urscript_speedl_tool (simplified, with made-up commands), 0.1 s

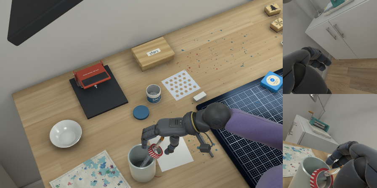R -15 1045 575, -41 90 -15, -90 -38 20, 53, tips 16 5 106, 26 74 107, 7 74 107. L -347 1005 -86, 0 100 0, 94 0 -34, 83, tips 17 11 104, 26 -92 107, 7 -92 107. Camera 1926, -5 81 59, 100 6 0

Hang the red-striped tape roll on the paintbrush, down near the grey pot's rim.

right: speedl(in_tool([-0.008, -0.016, -0.138, 0.00, 0.00, 0.00]), a=5)
right: rq_move(89)
right: set_thumb([0.000, 0.000, 0.000])
right: set_index([0.000, 0.000, 0.000])
right: set_middle([0.000, 0.000, 0.000])
left: speedl(in_tool([0.000, 0.000, 0.000, 0.00, 0.00, 0.00]), a=5)
left: rq_move(0)
left: set_thumb([0.000, 0.000, 0.000])
left: set_index([0.000, 0.000, 0.000])
left: set_middle([0.000, 0.000, 0.000])
